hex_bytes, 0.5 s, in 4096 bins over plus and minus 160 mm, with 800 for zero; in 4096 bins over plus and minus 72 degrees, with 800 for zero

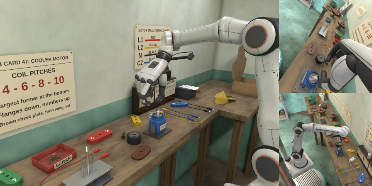R 63 310 868, 0 100 1, -70 1 -71, 20, tips 24 37 155, 24 96 157, 9 61 105, -14 58 90, -31 56 82. Camera 448, 1 29 96, 100 -2 0

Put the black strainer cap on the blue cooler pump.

7FF8657A48177FA7EBDA08008008008008008008008008008017F481C80080180E
